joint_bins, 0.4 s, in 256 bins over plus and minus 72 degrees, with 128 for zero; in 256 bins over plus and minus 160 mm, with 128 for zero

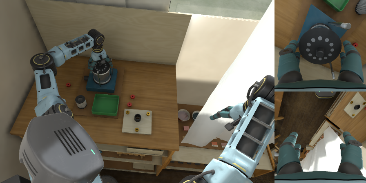R joints 131 -2 -136 30 -32 107 113, 560 -108 475, 0 0 -100, 0 100 0, 112, tips 19 -66 131, 19 66 131, -19 66 131, -19 -66 131. L joints 33 89 -38 74 91 -85 -20, 388 620 165, 0 0 -100, -100 8 0, 112, tips 18 66 131, 19 -67 131, -19 -66 131, -19 66 131. Torso joints 784. Base. Camera 137 -150 1052, 33 46 -82, 86 -51 5

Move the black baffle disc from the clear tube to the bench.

128 128 128 128 128 128 128 255 128 128 128 128 128 128 128 128 128 128 128 128 128 128 128 128 128 128 128 201 128 120 129 128 136 129 128 137 129 128 120 129 128 128 128 128
